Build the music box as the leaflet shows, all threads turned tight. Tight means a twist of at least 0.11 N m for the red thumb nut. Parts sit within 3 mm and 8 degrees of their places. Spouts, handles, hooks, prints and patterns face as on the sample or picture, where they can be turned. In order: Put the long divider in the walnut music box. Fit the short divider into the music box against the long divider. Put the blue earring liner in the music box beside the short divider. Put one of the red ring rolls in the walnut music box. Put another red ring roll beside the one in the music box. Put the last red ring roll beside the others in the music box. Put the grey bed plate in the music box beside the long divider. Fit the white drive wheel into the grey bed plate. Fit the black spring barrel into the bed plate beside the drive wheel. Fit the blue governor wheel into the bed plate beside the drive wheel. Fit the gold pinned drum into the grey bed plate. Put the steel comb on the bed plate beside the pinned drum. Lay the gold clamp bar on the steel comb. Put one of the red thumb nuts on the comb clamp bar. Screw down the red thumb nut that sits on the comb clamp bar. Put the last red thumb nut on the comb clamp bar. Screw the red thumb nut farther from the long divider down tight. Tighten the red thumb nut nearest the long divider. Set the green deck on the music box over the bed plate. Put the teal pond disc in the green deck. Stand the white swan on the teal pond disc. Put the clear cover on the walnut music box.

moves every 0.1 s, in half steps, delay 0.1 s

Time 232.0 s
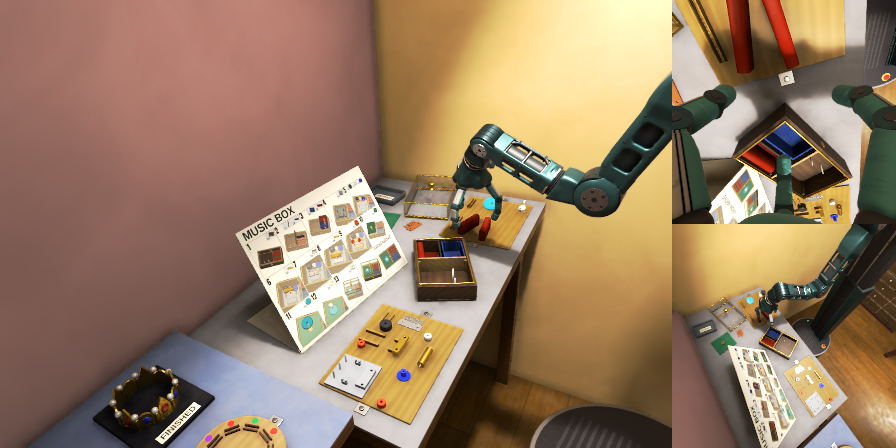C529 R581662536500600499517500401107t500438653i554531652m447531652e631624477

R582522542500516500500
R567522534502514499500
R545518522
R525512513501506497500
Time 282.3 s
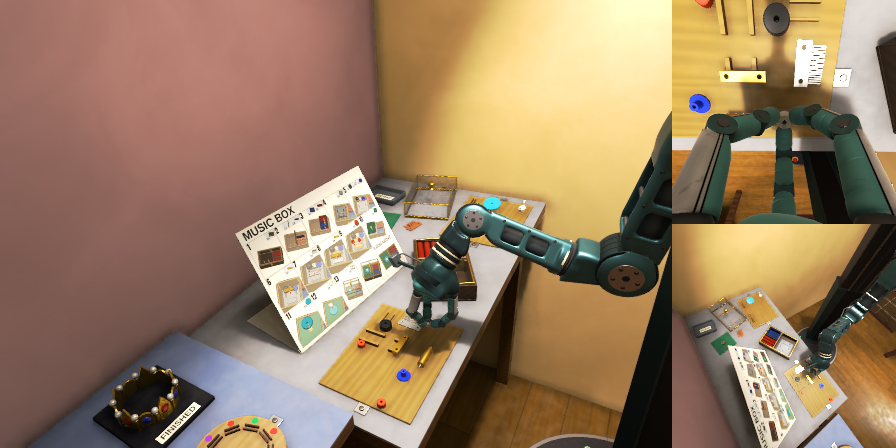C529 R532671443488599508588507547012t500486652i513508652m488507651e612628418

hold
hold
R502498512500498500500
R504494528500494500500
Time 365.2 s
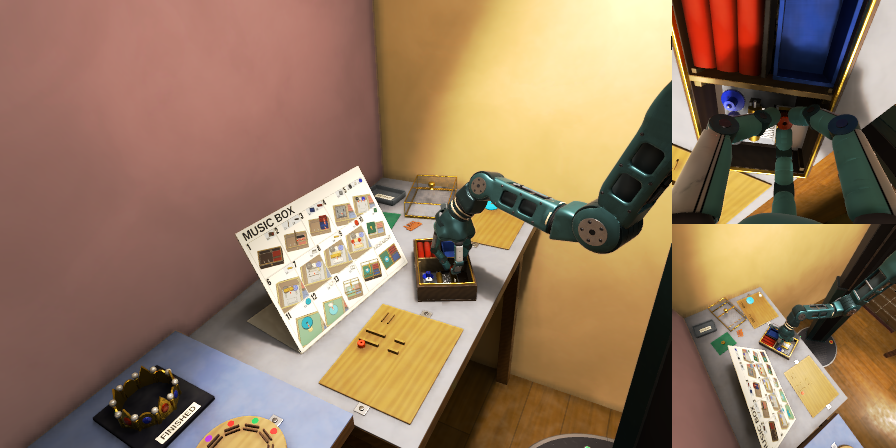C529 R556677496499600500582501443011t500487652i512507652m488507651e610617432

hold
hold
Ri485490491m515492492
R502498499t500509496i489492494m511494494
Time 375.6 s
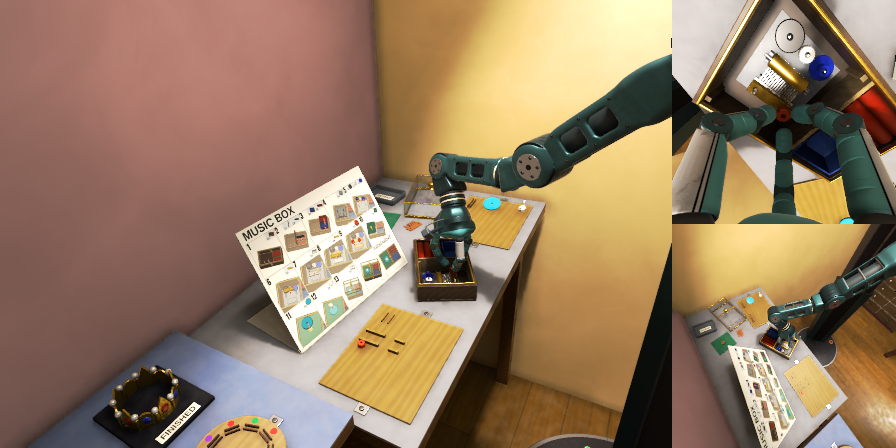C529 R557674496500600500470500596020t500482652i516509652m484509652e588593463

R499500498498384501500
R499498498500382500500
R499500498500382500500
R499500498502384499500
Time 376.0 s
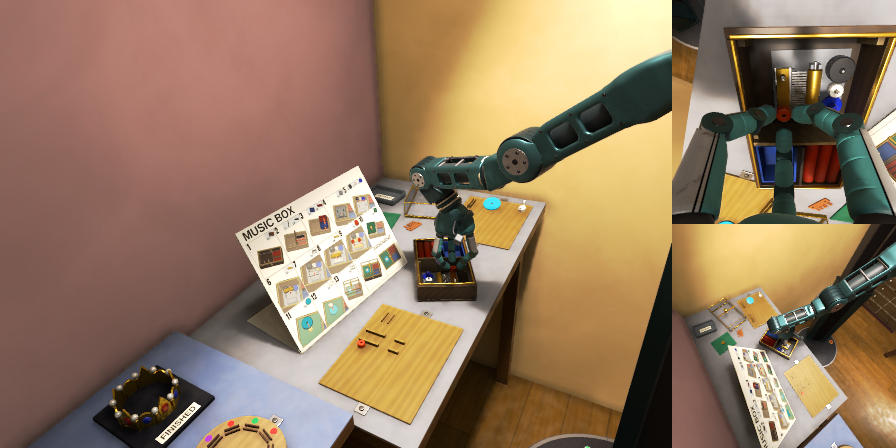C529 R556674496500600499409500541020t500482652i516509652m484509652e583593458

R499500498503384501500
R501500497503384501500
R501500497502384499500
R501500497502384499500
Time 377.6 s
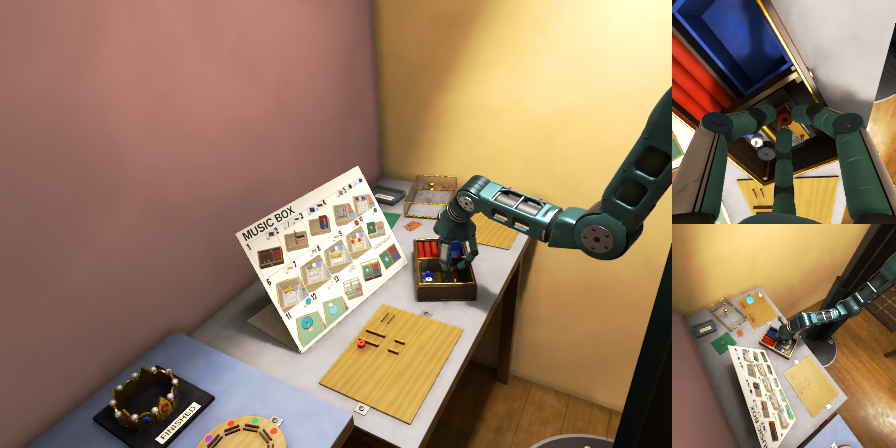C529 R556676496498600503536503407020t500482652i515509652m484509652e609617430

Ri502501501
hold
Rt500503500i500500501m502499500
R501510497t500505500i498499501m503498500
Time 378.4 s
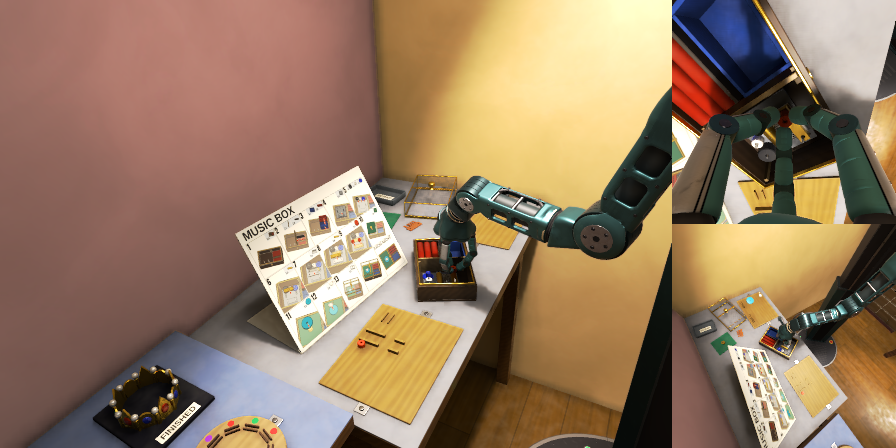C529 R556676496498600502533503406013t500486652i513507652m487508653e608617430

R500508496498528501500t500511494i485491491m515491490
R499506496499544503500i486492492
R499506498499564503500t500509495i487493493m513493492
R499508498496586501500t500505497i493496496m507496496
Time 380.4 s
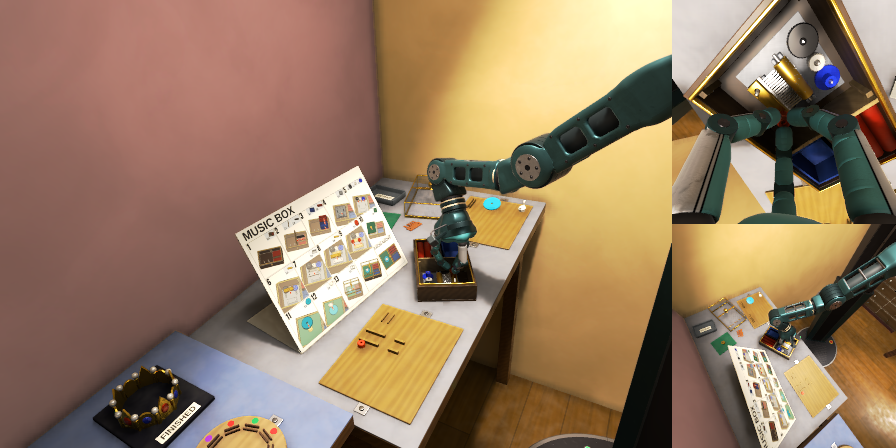C529 R556676496498600502496497600010t500487651i511506651m488507651e592597460

R502506499497612503500
R502506499499612503500
R502506499496612501500
R502506499496612501500t500507497i494495497m508495496
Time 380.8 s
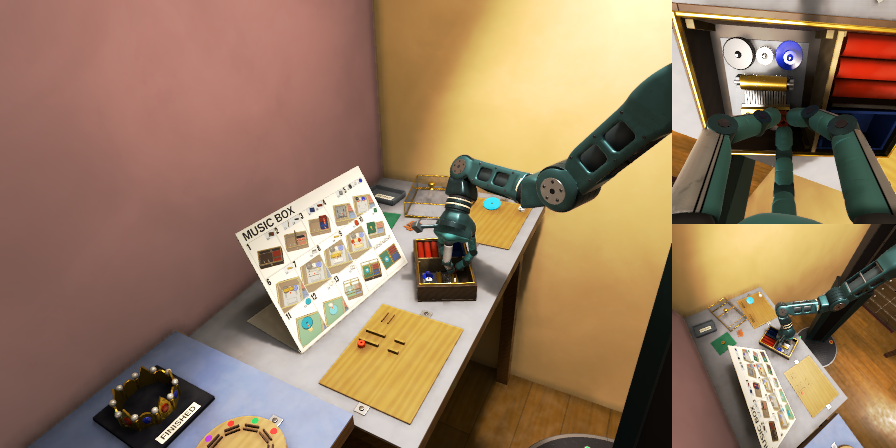C529 R556676496498600503569499573009t500487651i510506650m488507651e602607451

R502506499497612503500t500503499i499498500m503498499
R501506497497612503500i499498499
R501506497499612503500
R501506497498612501500i497497498m504497498
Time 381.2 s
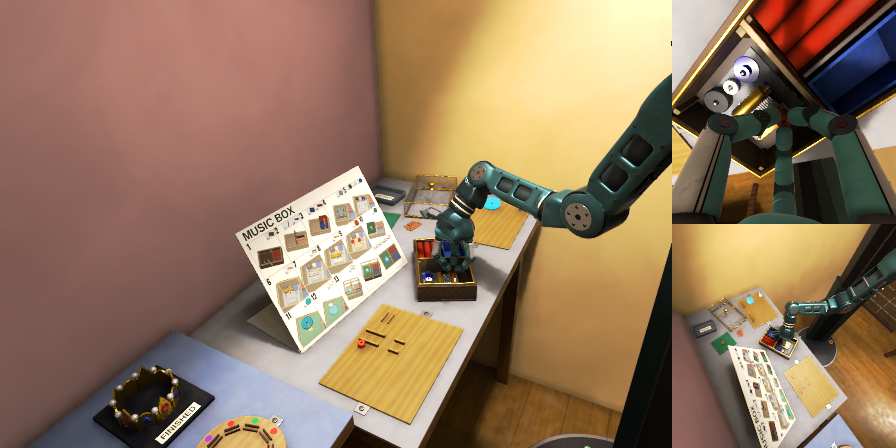C529 R556676496498600502600502501011t500486652i512507651m487507652e609615438

R501506497498608501500
R499506498499594503500
R499506498499576503500t500504498i497497499m504497498
R499506498499544503500i496496498m505496497
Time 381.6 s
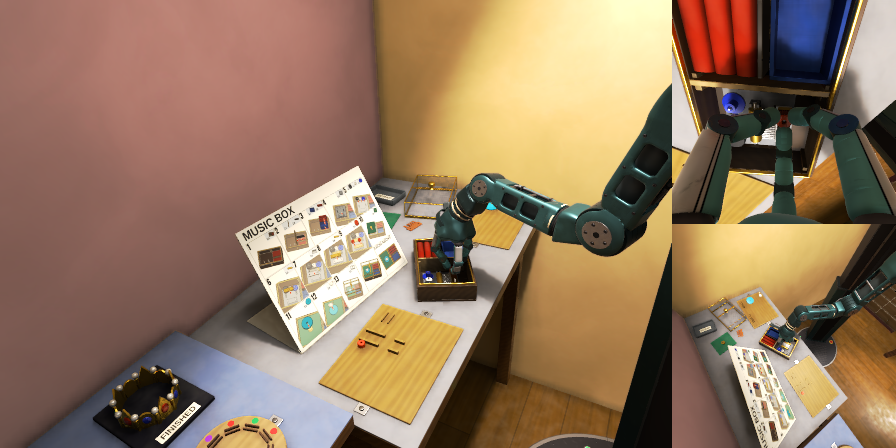C529 R556676496498600502579503439012t500486652i512507651m487507651e611617431

R499506498500518500500i496496498m505496497
Ri496496498m505497498
Ri496496498
R499504498t500503498i497497498m503497498
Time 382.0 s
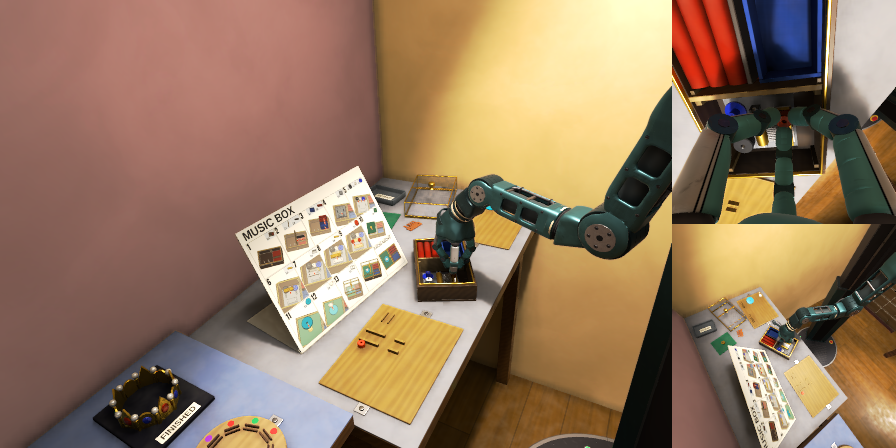C529 R556676496498600503574504433011t500487652i512507651m487507651e611617430

R499500498t500501499i499499499m501499499
R499496498497498499500t500499500i501500500m499500500
R500492500499488498500t500499500i501501500m499501500
R500488500500476500500t500498500i502501500m498501500
R500488500500454500500t500497500
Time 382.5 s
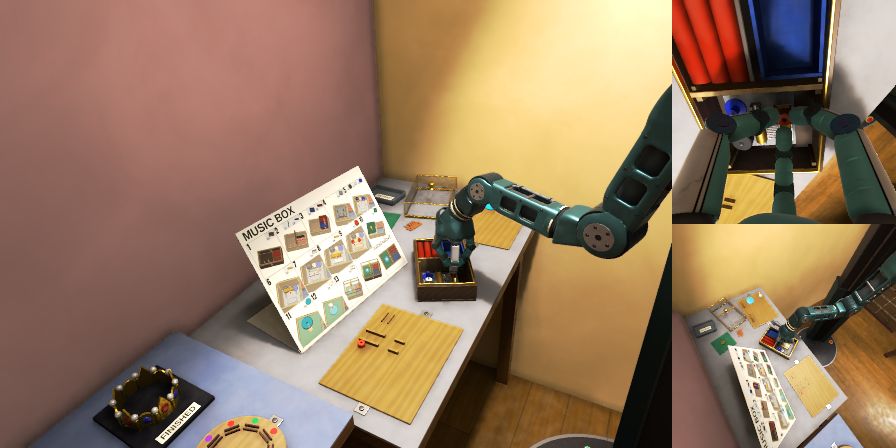C529 R556675496498600502580503440014t500485652i513508651m487508651e611617431

R502492499501432497500t500497501i502501501m498501501
R500498500501408497500i502501501m498501501
R501500502499392498500t500498501
R500500504499386498500
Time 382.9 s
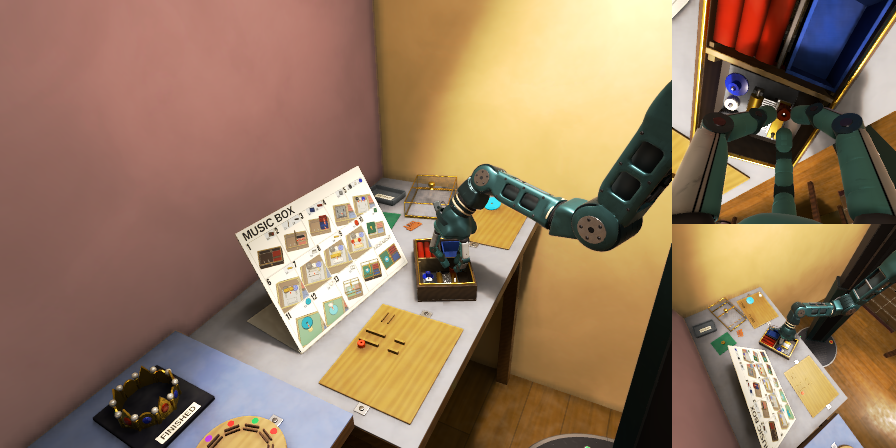C529 R557674495499600501600501497019t500482652i515509652m485509652e609615438

R499500503499384498500i501501501
R499500503499382498500
R501498502499382498500
R500498500499384498500
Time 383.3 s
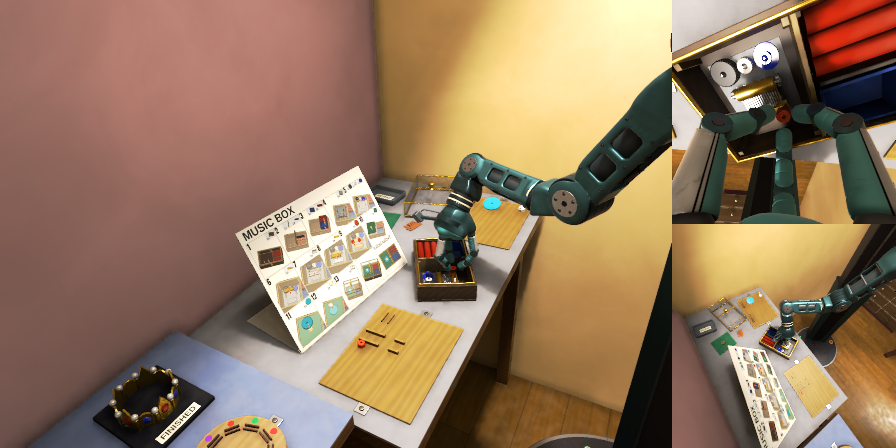C529 R557674496499600501568500573021t500481653i516509653m484509652e602607452

R498500501499384498500
R498500501497384499500
R498498501497384499500
R499498498499384498500
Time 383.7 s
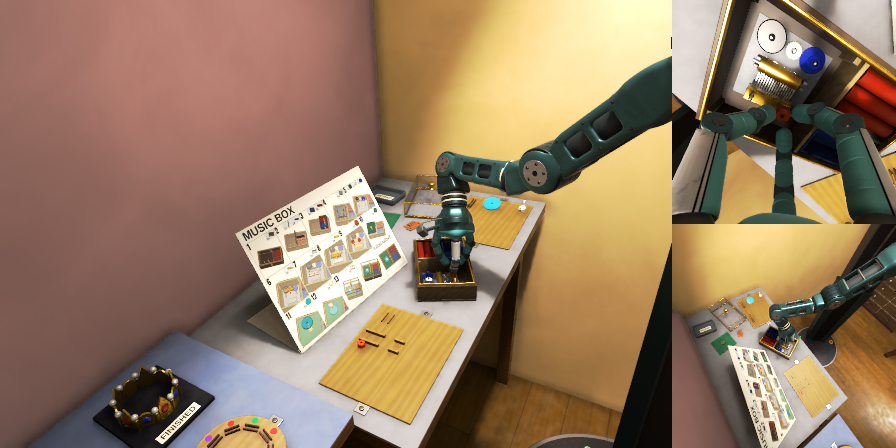C529 R557674496500600500491500600021t500481653i516510653m484509652e590595462

R499500496500384500500
R499500496498384501500
R499500498500384500500
R500500500500384500500
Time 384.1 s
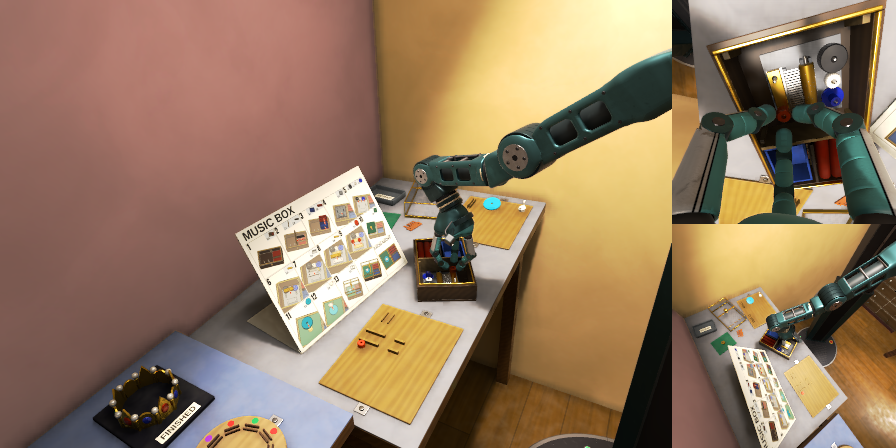C529 R556674496500600499420500560021t500481653i516510653m484509652e582591461

R499500498500382500500
R499500498503382501500
R501500497503384501500
R501500497502384499500
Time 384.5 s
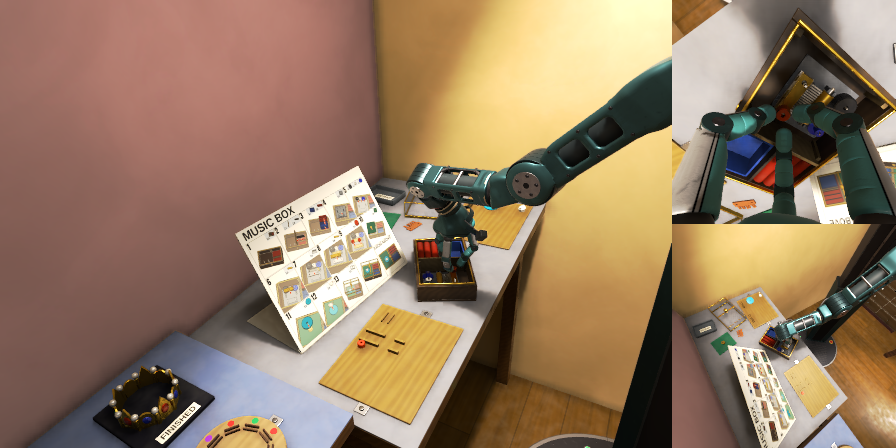C529 R556674496499600500402499479021t500481653i516510653m484509652e587602448

R501500497502384499500
R501502497503384501500
R502500499503384501500
R502500499504382500500
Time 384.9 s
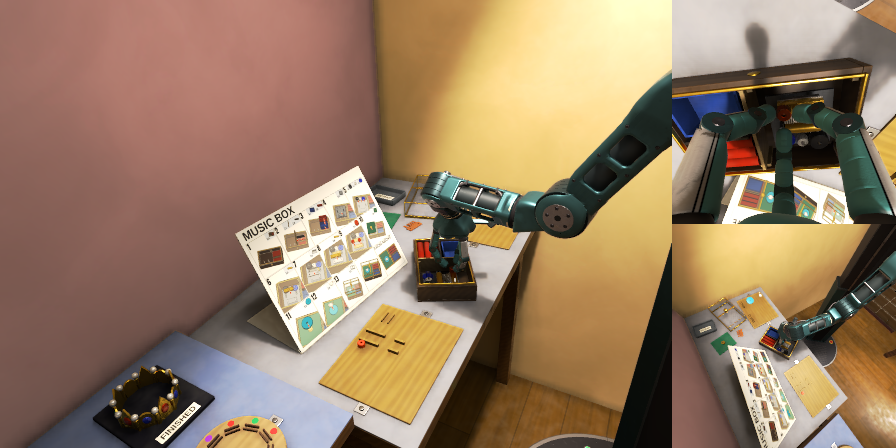C529 R556674496499600500450499413021t500481653i516510653m484509652e597612437

R502500499504386500500
R502500499504400500500
R502500499504418500500
R500504500502442499500
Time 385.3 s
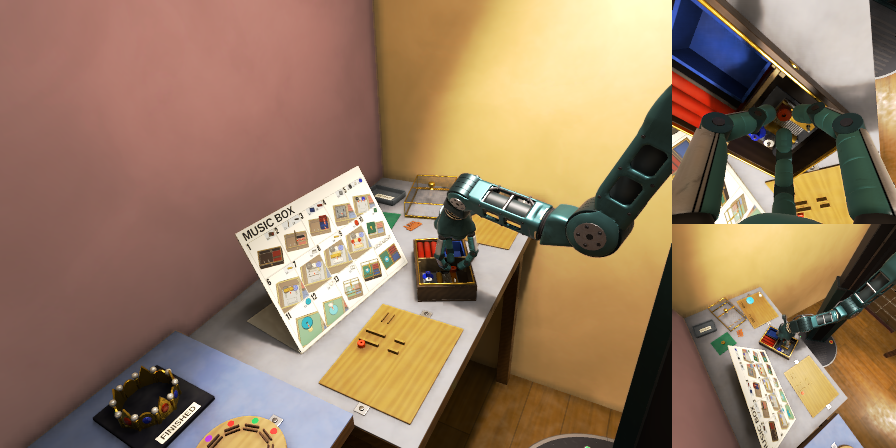C529 R556674495498600502521502402021t500481653i516510653m484509652e607617430

R500508500500466500500
R501514502500484500500
R502520499
hold
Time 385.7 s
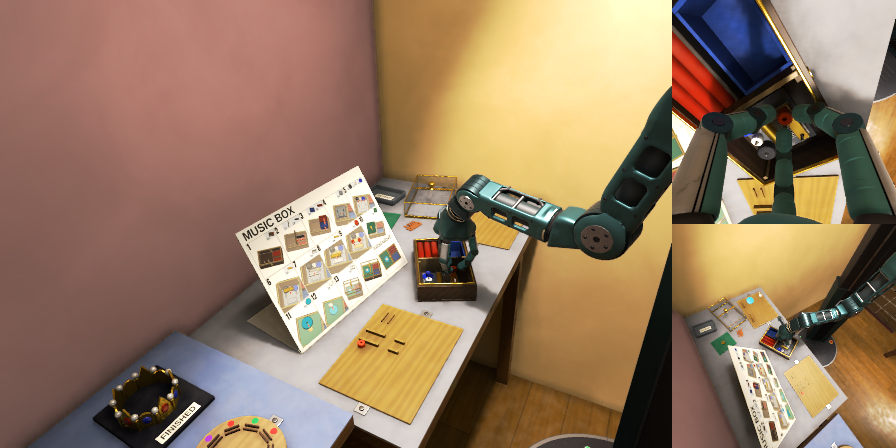C529 R556676496498600502536503407020t500481653i515509652m484509652e609617430

R503512497
hold
Ri503502501
Rt500503500i502501501m502499500
R501508497498502501500t500505500m504498500
R501508497498504501500t500506500
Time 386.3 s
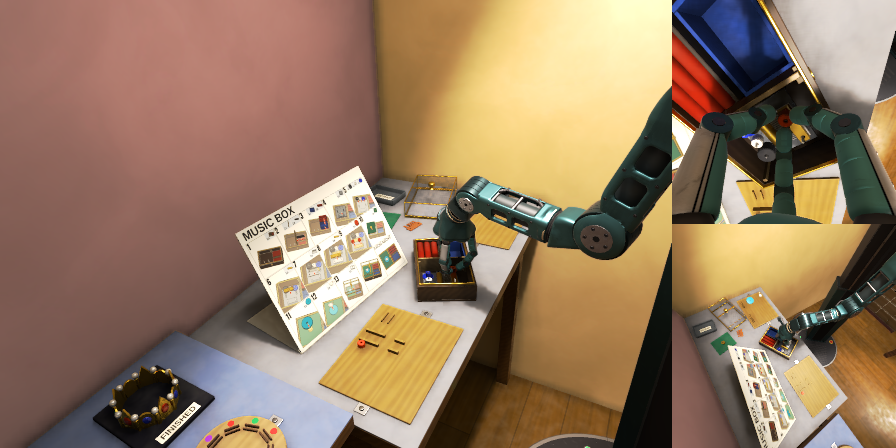C529 R556676496499600503536503407017t500482653i514508652m485509652e608617430

R501508497499506503500t500501499i501500500m501500499
R503508497499510503500t500503498i496498498m504498497
R503508497500518500500t500507496i490494495m510494494
R500508496498528501500t500510495i487493493m513492493
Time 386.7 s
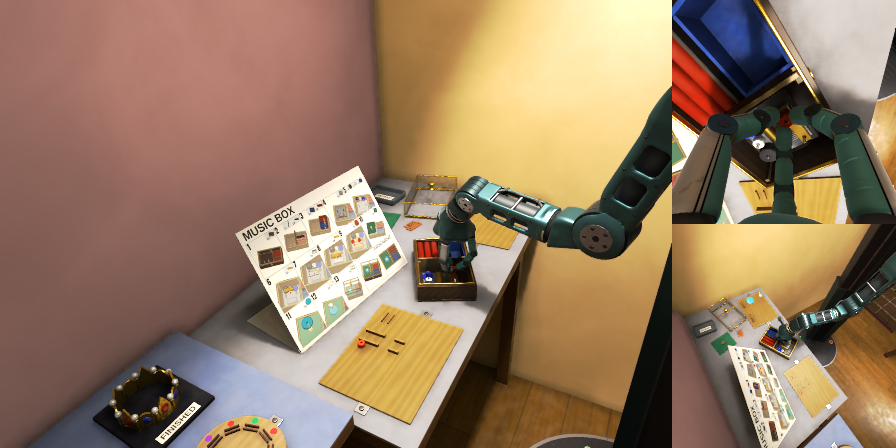C529 R556676496498600502532503405012t500487652i512507651m487507651e608617430

R500506496499544503500t500504498i494496497m507496497
R500506496499564503500t500501499i496498498m503498498
R499506496496586501500
R499506496496602501500
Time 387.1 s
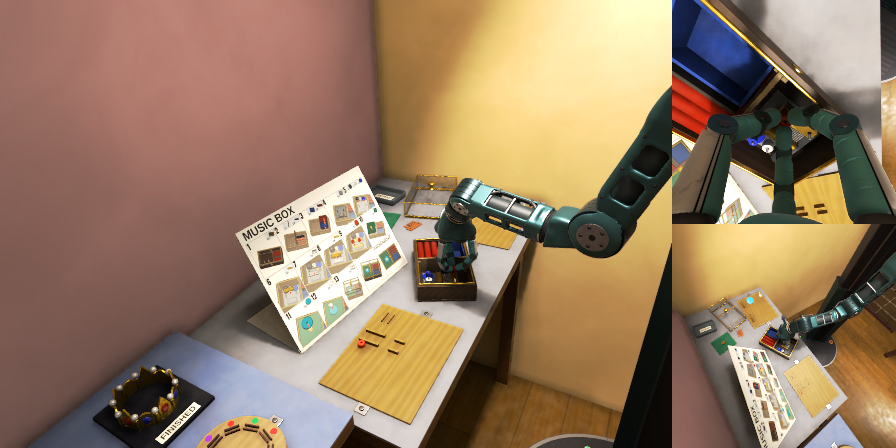C529 R556676496498600502496502400011t500487651i512507651m488507651e604615432

R497506497496610501500t500503499i496498499
R497504497498612501500
R497504497498612501500
R497504499498612501500t500505498i494496497m505497498
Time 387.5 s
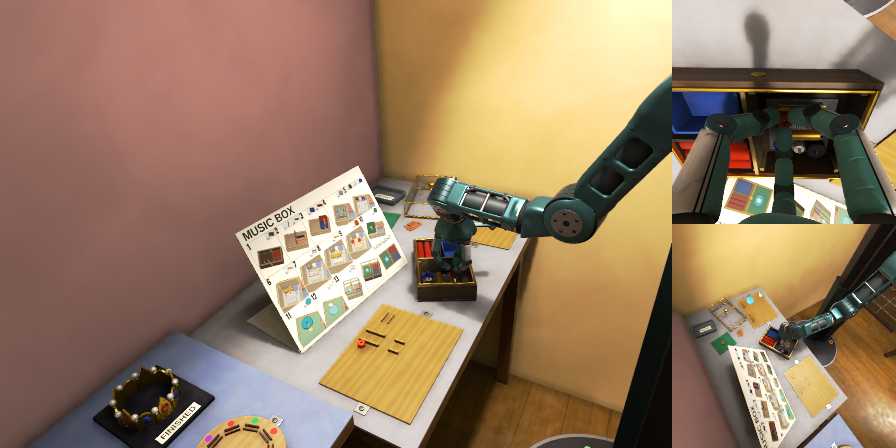C529 R557676496497600502427500431011t500486651i512507651m488507651e593609440

R497504499496614501500i493496496m506496497
R496504500496612501500t500506497i492495496m508496497
R496504500496612501500t500507497i492495496m509495496
R498504501496612501500t500508496i491494495m510494495
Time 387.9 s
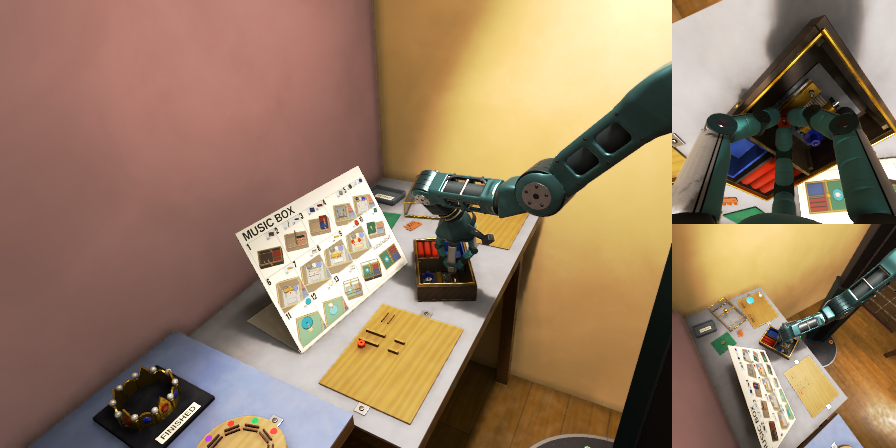C529 R556676495497600502400497504011t500486651i511507650m488507651e585599452

R498504501496612501500
R498504501498612501500t500509495i490493494m512493493
R499504503498612501500
R499504503496612501500
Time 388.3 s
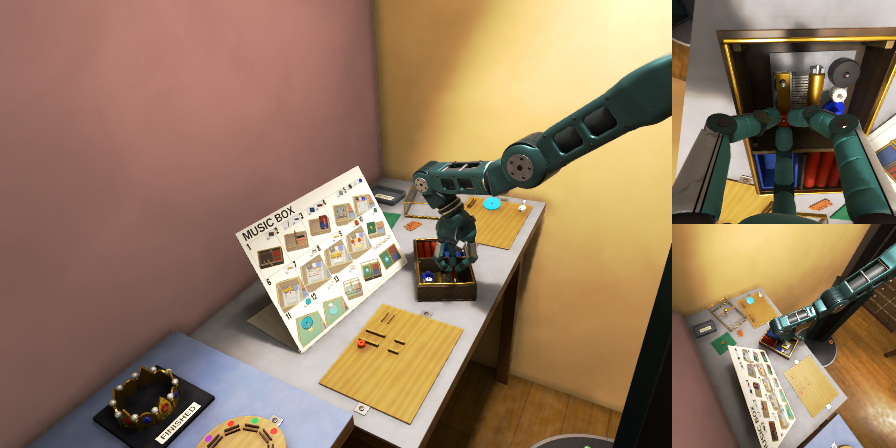C529 R556676495498600503433496574010t500487651i511506650m488507651e585593461

R501504502496612501500t500508496i491494495m511493494
R501504502497612503500t500504499i496497499m505496498
R501504502497612503500t500502500i498498500m503498499
R501504502497612503500
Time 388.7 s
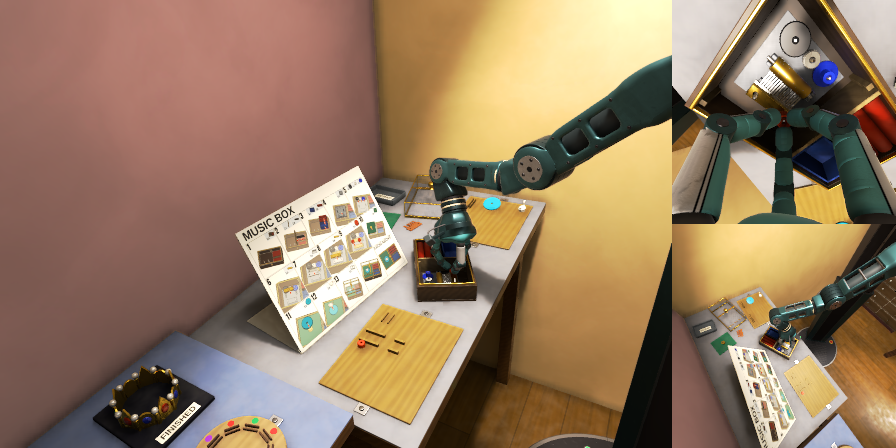C529 R556676495498600503506498600011t500487651i511507651m488507651e595600458

R503504501496612501500
R502506499496612501500
R502506499497612503500
R501506497499612503500
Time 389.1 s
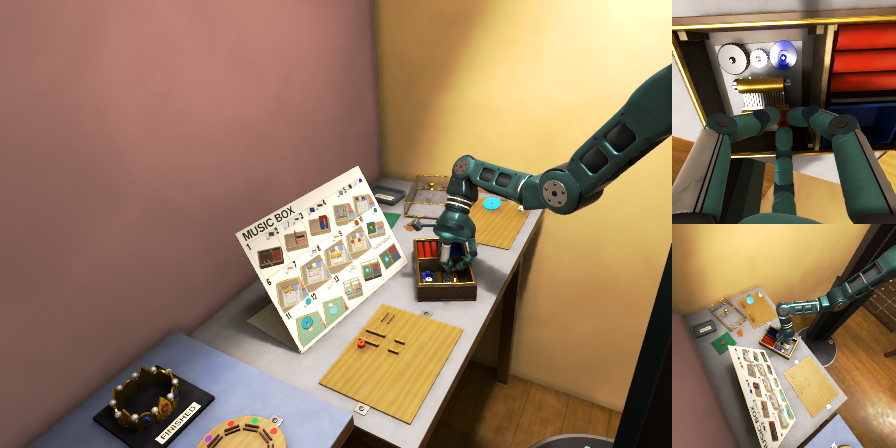C529 R556676496499600502576500565011t500486652i511506651m487507651e604609448

R501506497499612503500i498498498m504496498
R501506497497612503500i498498498m504496498
R501506497497612503500i497497498m504496498
R500506496498608501500i497497499m504496498
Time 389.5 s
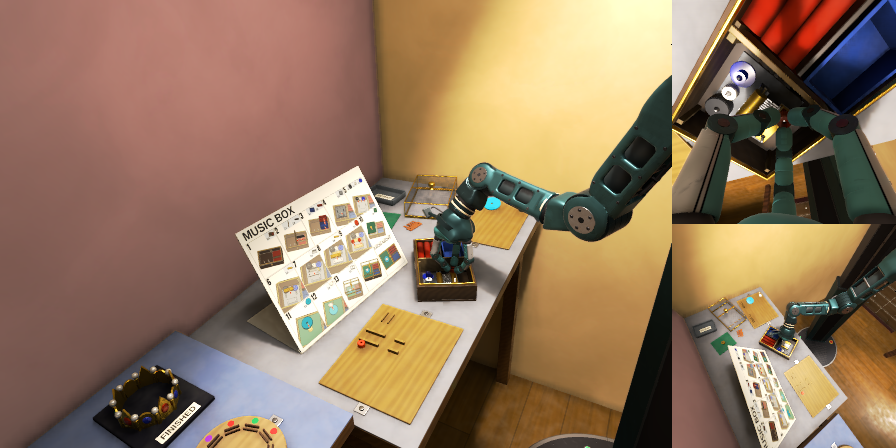C529 R556676496498600502600502491011t500487651i512507651m487507651e610616436

R500504496498594501500
R499504496499574503500m504496498
R499506498501544502500i497497498m503497498
R499504498500518500500i496497498m503496498
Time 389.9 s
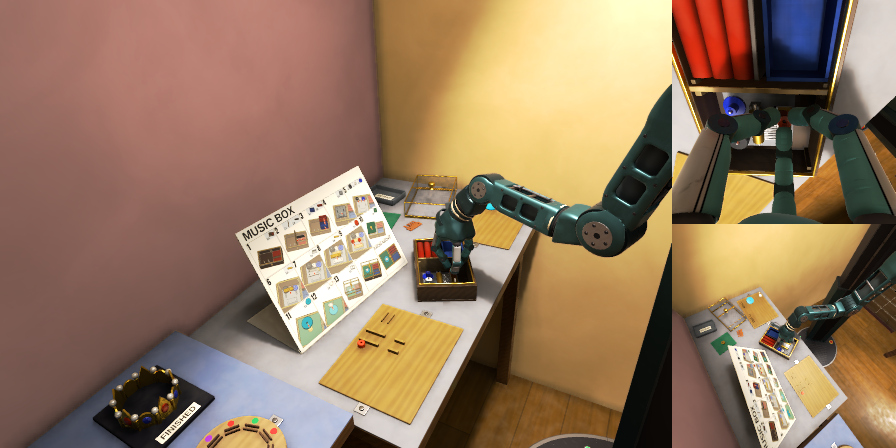C529 R556676496498600502577503436011t500487651i512507651m488507651e611617430

Ri496497498m504496498
Ri497497498m504496498
Rt500502499i498498499m503497499
R499500496t500501500i499499500m501499500
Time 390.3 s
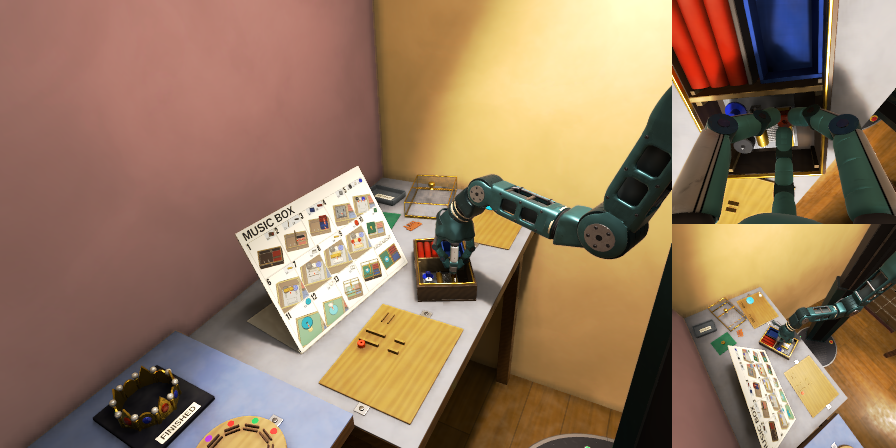C529 R556676496498600503575503434011t500487651i512507651m487507651e611617430

R499496496497498499500t500499500i501500500m499500500
R499490498497490499500t500498500m499501500
R499488498499476498500t500498500i501501500m498501500
R502488499501454497500t500498500m499501500
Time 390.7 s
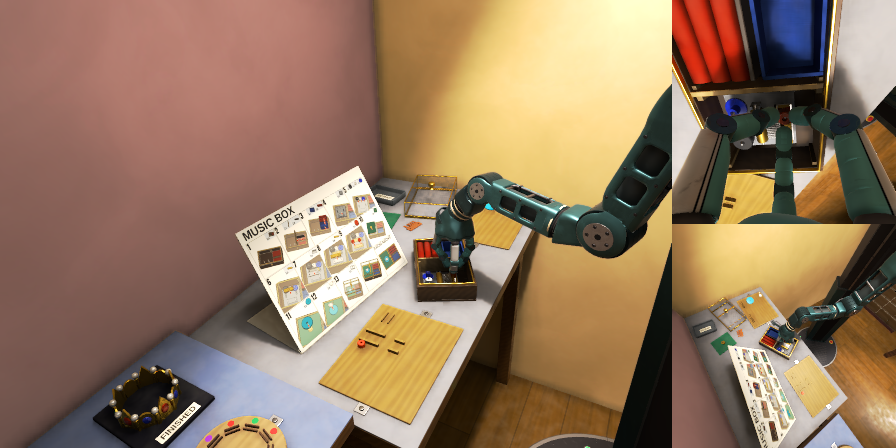C529 R556675495499600502580502440014t500485652i513507651m486508651e611617431

R502492499499432498500t500497500i502501500m498501500
R503498501499408498500i502501501m498501501
R501500504502392499500t500498501i502501501
R499500503502384499500i502501501
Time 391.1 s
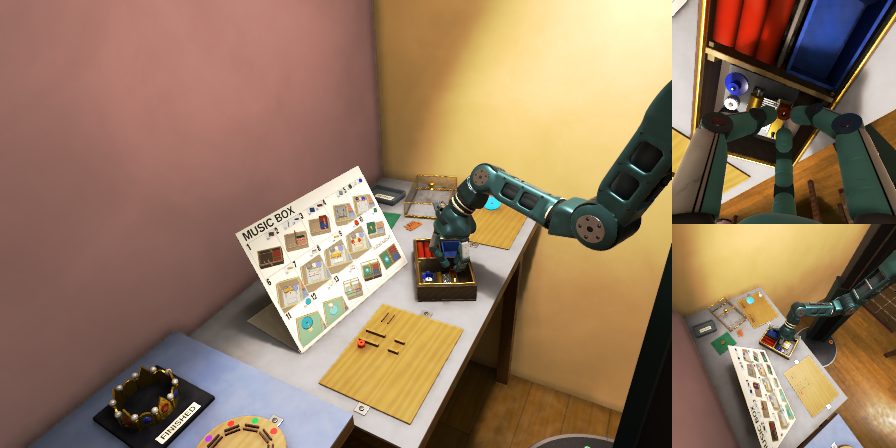C529 R557674495499600501600501497019t500482652i515509652m484509652e609615438

R499500503502384499500
R499500503500384500500
R500498500499382498500
R498498501499384498500
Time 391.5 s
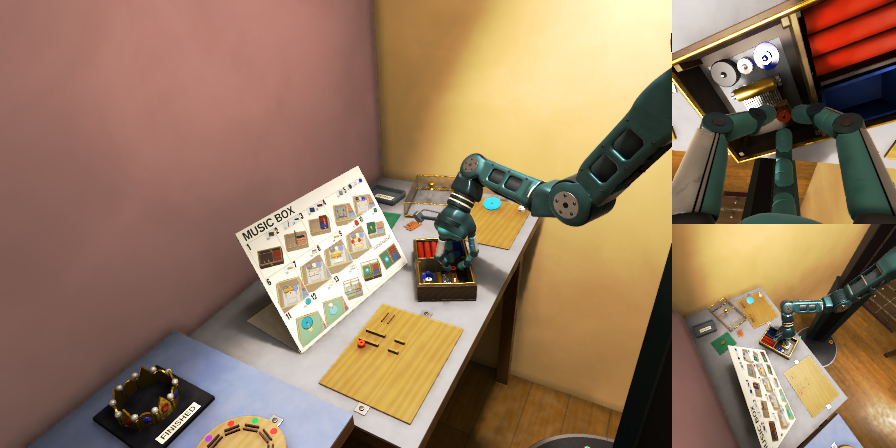C529 R557674496499600502568500573020t500481653i516509652m484509652e602608451

R498500501499384496500
R498500501497384497500
R498498501497384497500
R497498499497384499500
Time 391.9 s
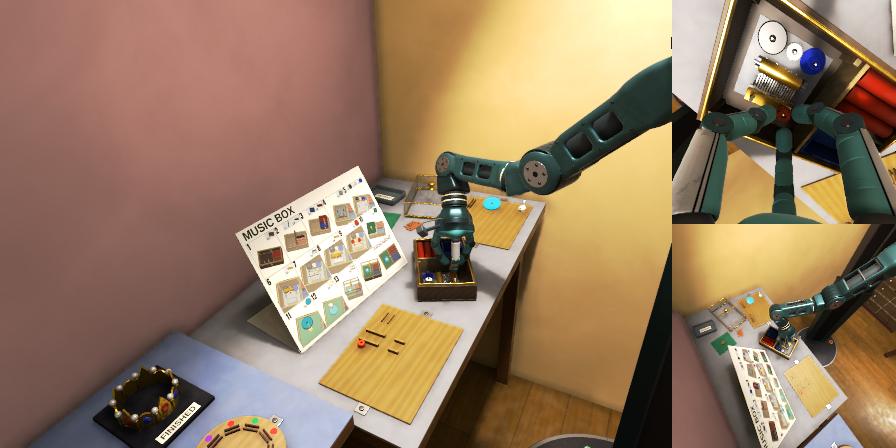C529 R556674496500600500491500600020t500482653i516509652m484509652e590595462

R499500498497382499500
R501500497498382501500
R499500498500384500500
R499500496501384502500
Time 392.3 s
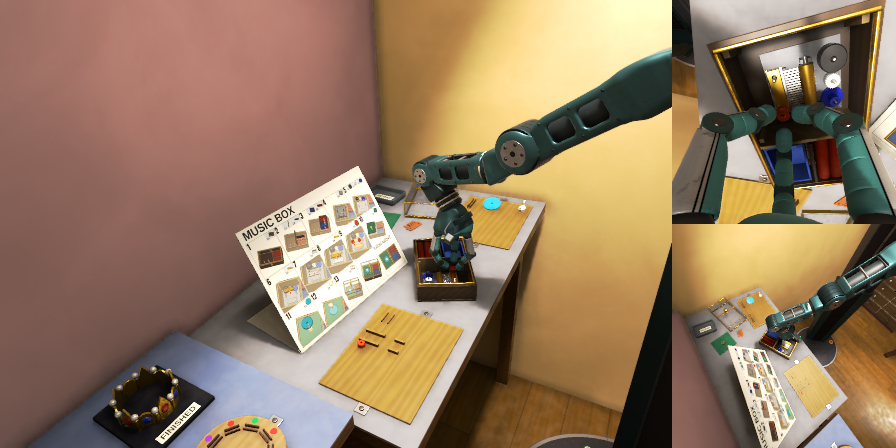C529 R556674496500600499420501560020t500482653i516509652m484509652e582590461

R499500496503382501500
R501500497503384501500
R502500499505386502500
R502500499505384502500
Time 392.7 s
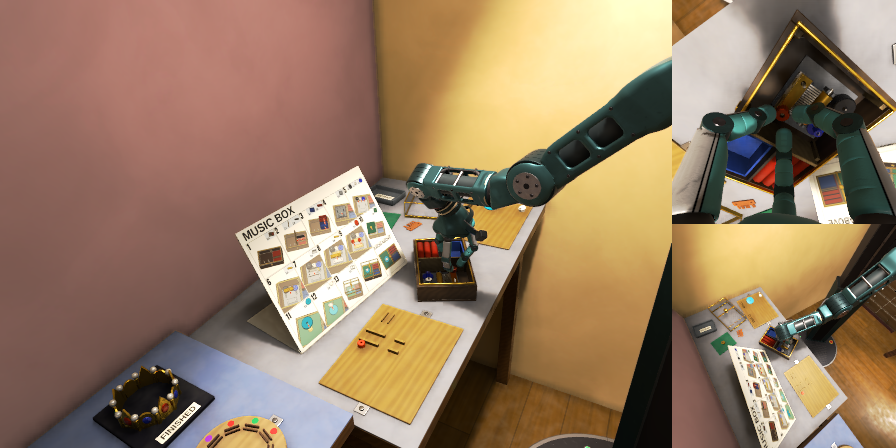C529 R556674496499600500402499480020t500482653i516509652m484509652e587602448

R503502497504384499500
R501502497504384499500
R501500497502384499500
R501500497501384497500
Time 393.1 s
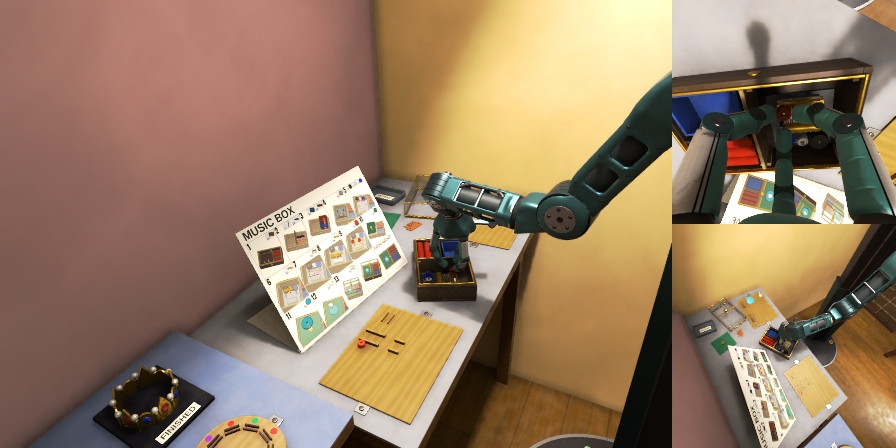C529 R556674495498600501450500413020t500482653i516509652m484509652e598612436

R502500499501386497500
R503500501502400499500
R501500502503418501500
R500504500503442501500
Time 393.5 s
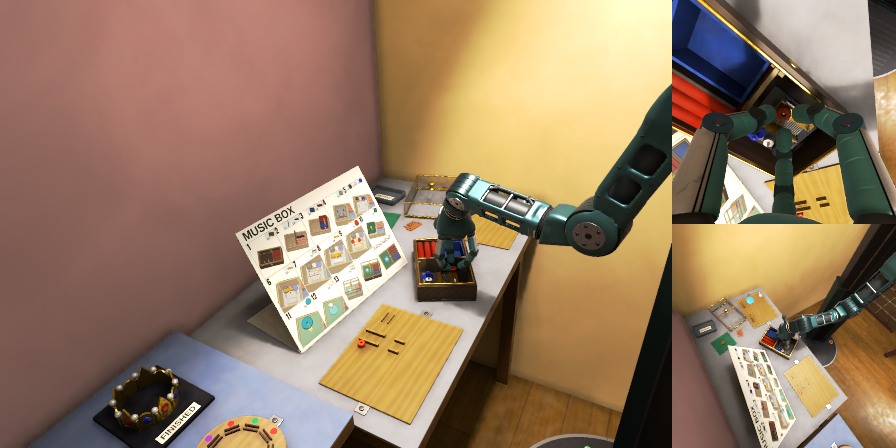C529 R556674495499600501520501402020t500482653i516509652m484509652e607616431

R500508500502466499500
R500514500500484500500
R502520499
R502516499
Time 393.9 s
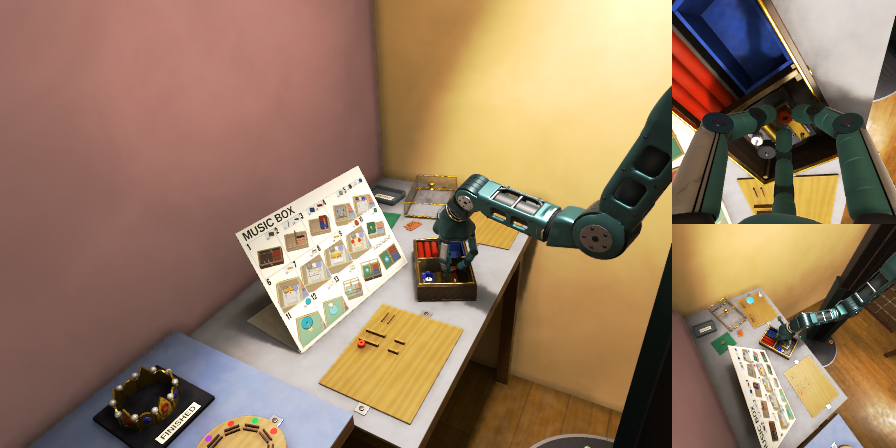C529 R556676496498600502536502407019t500482653i515509652m484509652e608617430

Ri502501501
hold
Ri504502502
Rt500503500i503502502m502499500
R503508497501502502500t500506500i503502501m504498500
Ri502501501
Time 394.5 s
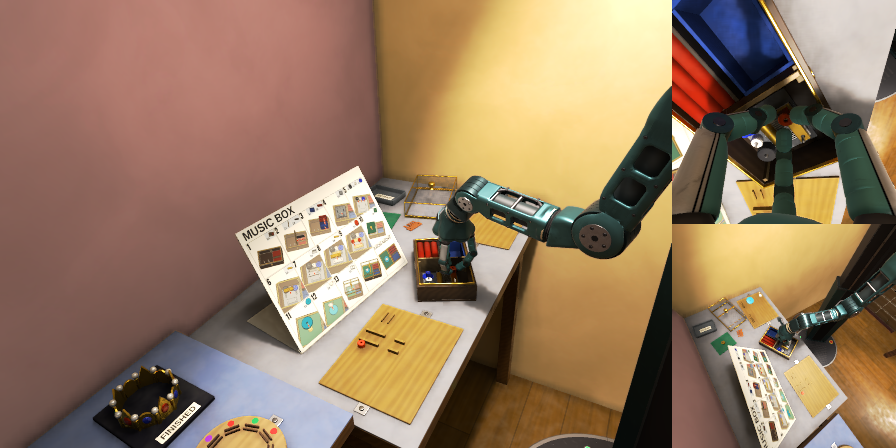C529 R556676496499600502536502407017t500483653i514508652m485509652e608617430

R504508499501506502500t500501499i499500500m502499499
R504508499498510501500t500503497i495497497m505497496
R503508497498518501500i495497498
R501506497499528503500t500505498i495497498m506496497
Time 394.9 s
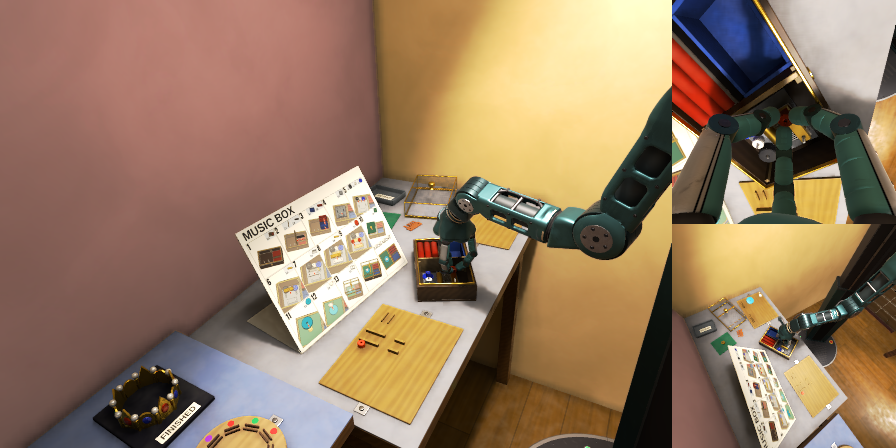C529 R556676496499600502532502405011t500487651i512507650m488507651e608617430

R501506497499546503500
R501506497498564501500t500504499
R499506496498584501500i495497498m505497498
R499506496496602501500
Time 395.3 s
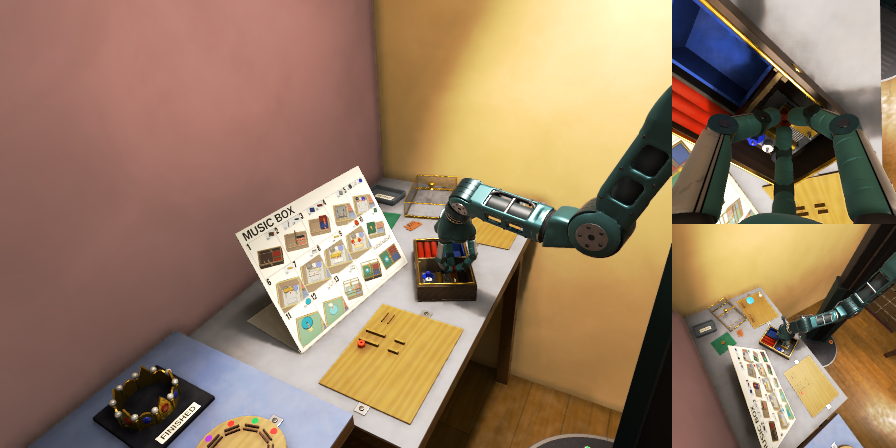C529 R556676496498600502496502400011t500487652i512507651m488507651e603615432

R499506496496610501500
R499506498498612501500
R499506496498612501500
R499506496498612501500
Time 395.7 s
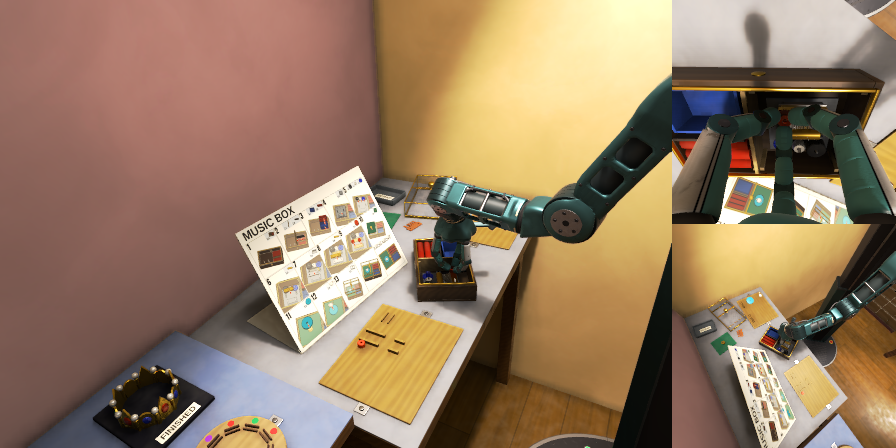C529 R556676496497600502428500431011t500487652i512507651m489507651e593609440

R499506498496614501500
R497506499496612501500
R497504499496612501500
R497504499496612501500t500506497i494496497
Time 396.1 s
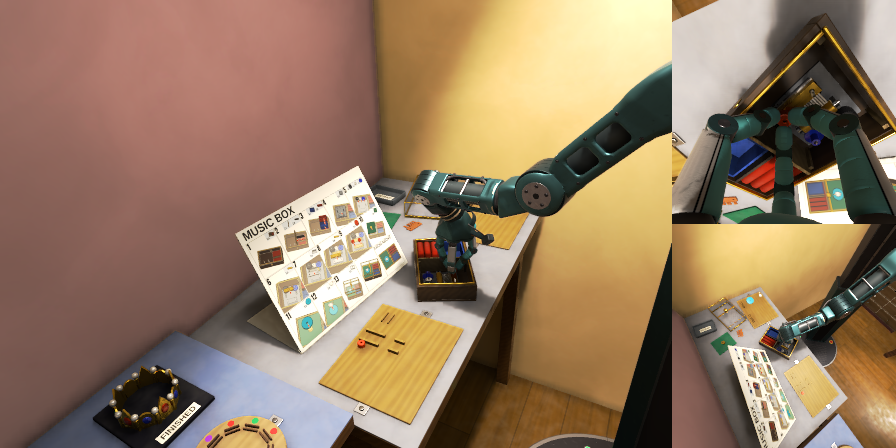C529 R556676496497600503400497504011t500486652i512507651m489507651e585599452

R497504499496612501500t500507497i493495497m506496497
R497504499496612501500
R498504501496614501500
R498504501496614501500
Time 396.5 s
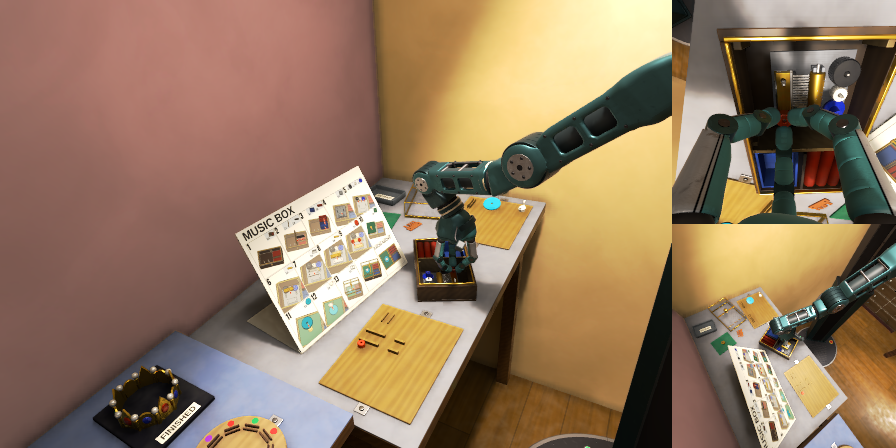C529 R556676496498600503433497574010t500487652i511507651m488507651e585592461

R498504501497612503500
R500506500497610503500
R500506500497612503500t500505498i496497498m504497498
R500506500496612501500
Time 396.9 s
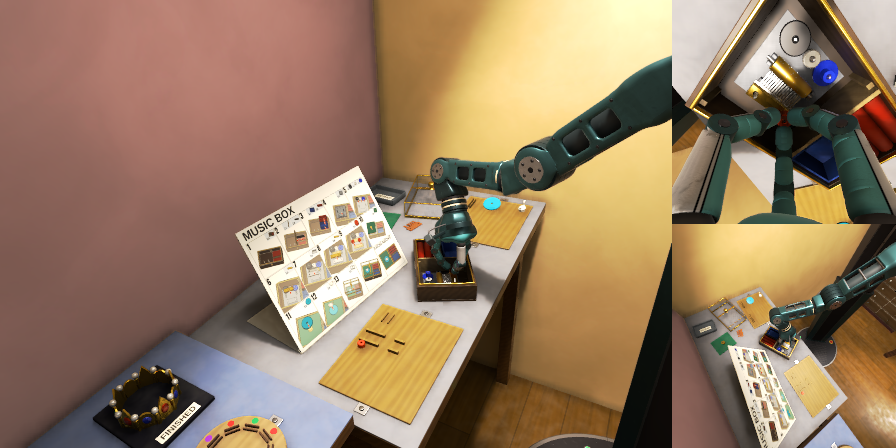C529 R556676495498600502506498600010t500487652i511507651m488507651e595600458

R500506500496612501500
R500506500498612501500
R502506499499612503500
R502506499497612503500
